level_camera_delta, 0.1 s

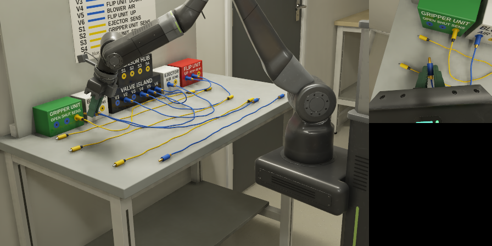R -301 495 1475, -38 91 13, 33 0 94, 12. Base. Camera 589, -1 35 94, 100 4 0

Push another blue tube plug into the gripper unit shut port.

R479515518500519501488 B500500500
